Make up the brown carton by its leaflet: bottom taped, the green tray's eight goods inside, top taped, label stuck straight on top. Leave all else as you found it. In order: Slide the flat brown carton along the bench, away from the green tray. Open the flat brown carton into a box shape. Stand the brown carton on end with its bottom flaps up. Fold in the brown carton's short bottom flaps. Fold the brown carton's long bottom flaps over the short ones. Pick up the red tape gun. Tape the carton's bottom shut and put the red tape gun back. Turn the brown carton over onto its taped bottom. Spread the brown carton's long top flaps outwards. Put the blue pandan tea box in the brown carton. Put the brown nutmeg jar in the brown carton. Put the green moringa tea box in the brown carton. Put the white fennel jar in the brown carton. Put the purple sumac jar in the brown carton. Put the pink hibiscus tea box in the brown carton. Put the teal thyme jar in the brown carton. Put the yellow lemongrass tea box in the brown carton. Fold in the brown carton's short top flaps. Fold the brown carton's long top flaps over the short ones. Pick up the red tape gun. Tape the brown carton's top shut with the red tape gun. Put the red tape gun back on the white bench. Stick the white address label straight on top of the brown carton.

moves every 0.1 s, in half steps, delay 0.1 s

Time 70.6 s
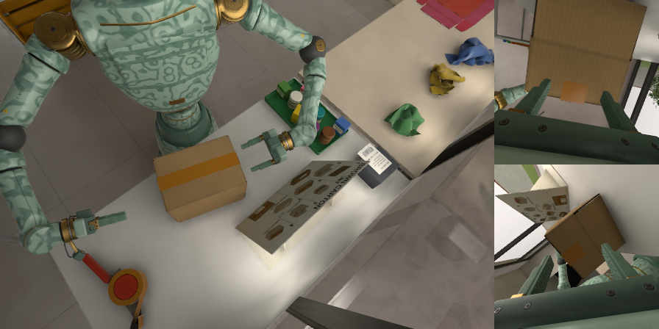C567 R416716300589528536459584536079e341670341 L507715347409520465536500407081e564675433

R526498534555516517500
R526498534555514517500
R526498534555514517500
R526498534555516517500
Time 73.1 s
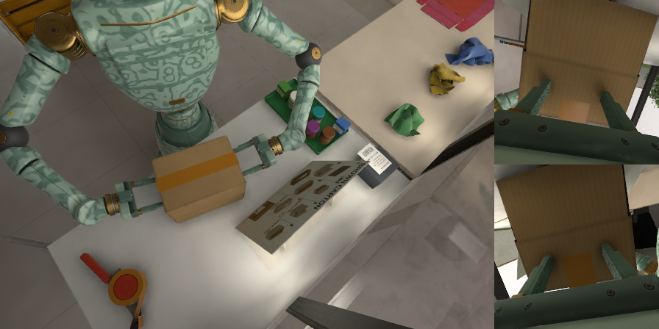C567 R437721319591521537463500593079e341673342 L499721345409520463537500407082e561680430

R506490506503498490500 L494488496496498508500
R506476506507498480500 L494476496491498519500
R508460506510498475500 L494462498490498525500
R508450506510498475500 L494452498490498525500
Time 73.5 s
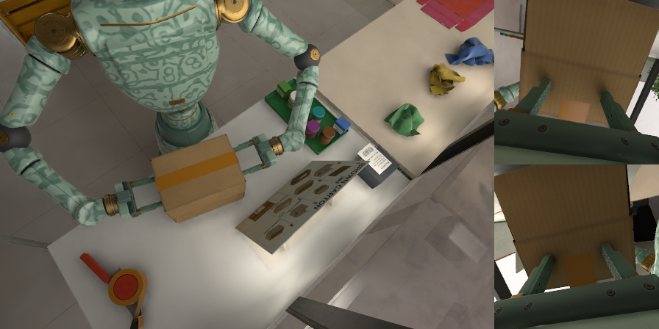C567 R438718319592511537463500593079e342675343 L499718345408510463537500407082e560682431

R506452506507498482500 L494450498493498516500
R506460506 L494458498
R506474506 L496474496498498502500
hold
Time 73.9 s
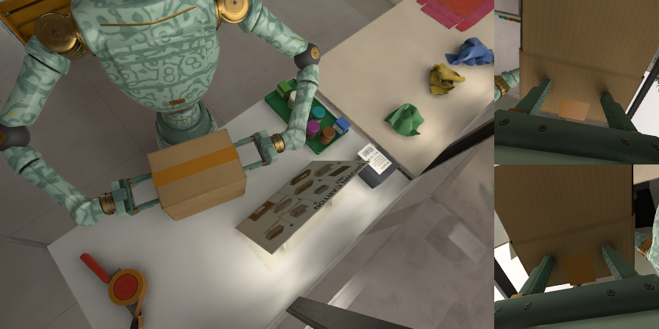C567 R438709320593501537463500593079e341675344 L499709345407501463537500407082e560682432

hold
hold
L494496498
R506498506498498500500 L494496498498496500500
R506498504488498495500 L496498498488496495500e500498500
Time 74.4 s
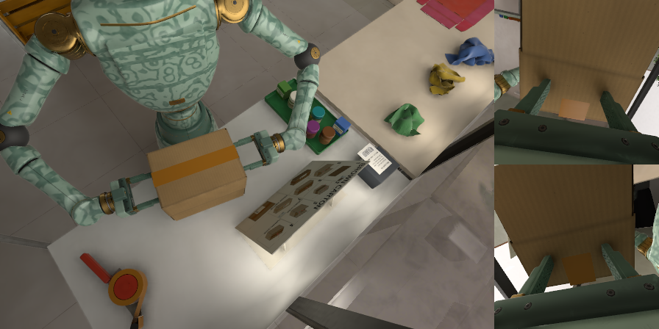C567 R438709320593501537463500593079e340675344 L499709345407500463537500407082e561682432

R506496504475498488500 L494498498473498490500
R506498506449498479500 L494498498449498481500
R504500506428498472500 L496498496430498472500
R506498506416498467500 L496496496416498467500
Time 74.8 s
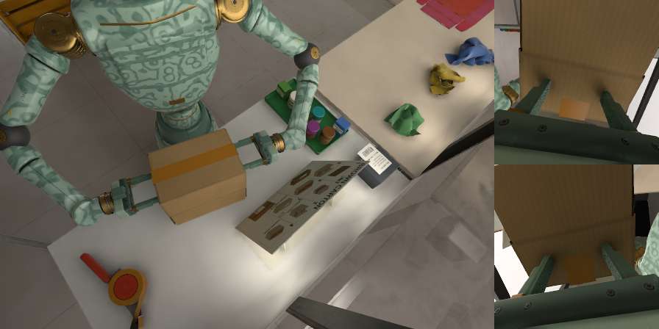C567 R438709320593500537464523590079e340676344 L499709345407500463536477410082e560682432

R506498506410498465500 L496496498410498465500
R504500506408498465500 L494496498408498465500
R504500504406498464500 L494496498406498464500
R506500504406496464500e504512504 L494496498406498464500
